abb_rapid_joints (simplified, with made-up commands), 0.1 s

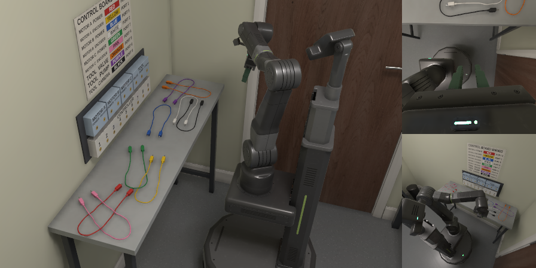R joints 59 -7 89 13 92 -64, 190 -252 247, 24 2 -97, 9 -100 0, 25. Torso joints 274. Base. Camera -84 1382 1177, 22 -77 -60, -96 -29 1
MoveAbsJ [59.5,-7.4,88.9,12.6,92.5,-63.6], v10, fine, tool0;
g_MoveTo 25.3;
Set_torso [274.1];
Set_base [0.0,0.0,0.0];

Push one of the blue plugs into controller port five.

MoveAbsJ [49.3,-7.2,89.5,15.2,87.2,-56.0], v500, fine, tool0;
Set_base [0.1,0.2,0.0];
